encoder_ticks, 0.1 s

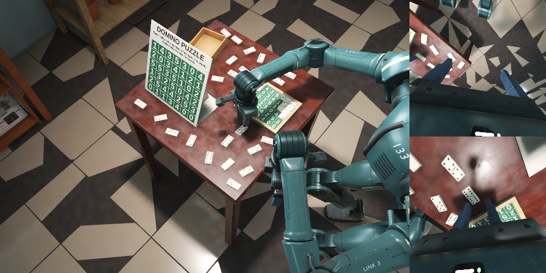R joints 65 32 -62 85 -112 101 11, 519 -177 771, 0 0 -100, 57 -82 0, 34. L joints 90 35 -65 110 -81 113 -103, 396 131 960, 0 0 -100, 0 100 0, 110. Torso joints 261. Base. Camera 484 542 1879, 12 -49 -86, -98 -17 -4
2788,2410,1338,3018,768,3200,2176,34,3077,2452,1305,3301,1132,3335,873,110,261,0,0,2048

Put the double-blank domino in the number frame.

2787,2410,1338,3018,768,3199,2176,34,3077,2451,1304,3300,1132,3336,872,110,261,-10,-26,2123
